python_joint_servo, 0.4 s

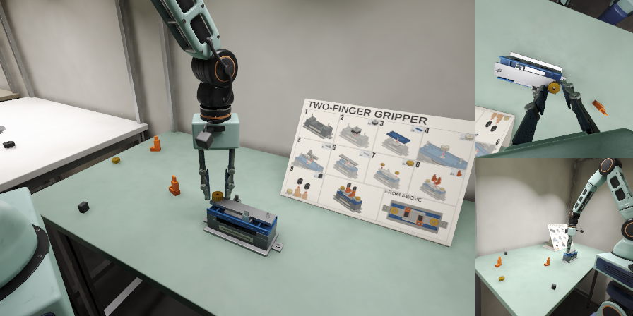R joints -20 25 -15 123 12 33 124, 425 49 109, 0 0 -100, -79 61 0, 36. Torso joints 429. Base. Camera 123 -346 460, 60 65 -47, 74 -67 1
arm.servo_j([-0.343, 0.445, -0.257, 2.144, 0.209, 0.577, 2.165])
arm.gripper.move(0.036)
torso.move(0.429)
base.move(0.000, 0.000, 0.000)

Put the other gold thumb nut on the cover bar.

arm.servo_j([-0.454, 0.402, -0.222, 2.131, 0.158, 0.621, 2.179])
arm.gripper.move(0.040)
